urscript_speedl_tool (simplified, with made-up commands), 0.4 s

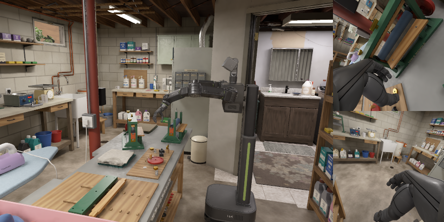R 189 355 2600, -42 88 -21, -55 -7 83, 64, tips 13 1 104, 18 77 106, 3 78 106, -10 78 102, -23 77 91. L -55 466 1836, 12 96 -25, 98 -8 19, 37, tips 13 -15 104, 18 -64 105, 4 -64 105, -11 -65 102, -23 -66 92. Base. Camera 667, 0 20 98, 100 -2 0

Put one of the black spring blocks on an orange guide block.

right: speedl(in_tool([0.001, 0.000, 0.000, 0.00, 0.00, 0.00]), a=5)
right: rq_move(53)
right: set_thumb([0.000, 0.000, 0.000])
right: set_index([0.000, 0.000, 0.000])
right: set_middle([0.000, 0.000, 0.000])
right: set_ring([0.000, 0.000, 0.000])
right: set_little([0.000, 0.000, 0.000])
left: speedl(in_tool([-0.176, -0.037, 0.195, -0.03, -0.18, -0.33]), a=5)
left: rq_move(138)
left: set_thumb([0.000, 0.000, 0.000])
left: set_index([0.000, 0.000, 0.000])
left: set_middle([0.000, 0.000, 0.000])
left: set_ring([0.000, 0.000, 0.000])
left: set_little([0.000, 0.000, 0.000])
set_base([0.000, 0.000, 0.000])
